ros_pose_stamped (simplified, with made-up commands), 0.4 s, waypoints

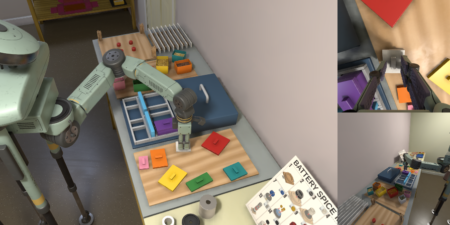R 701 47 47, 0 0 -100, -2 -100 0, 33. Base. Camera 602 -815 1082, 3 71 -70, 100 -5 -1
pose: {position: {x: 0.7008, y: 0.0465, z: 0.0472}, orientation: {x: 1.000, y: -0.011, z: 0.001, w: 0.000}}
gripper: {position: 0.0326}
base: {forward: 0.0000, left: 0.0000, turn_left: 0.000}

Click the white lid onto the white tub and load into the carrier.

pose: {position: {x: 0.7005, y: 0.0467, z: 0.0387}, orientation: {x: 1.000, y: -0.011, z: 0.001, w: 0.000}}
gripper: {position: 0.0007}
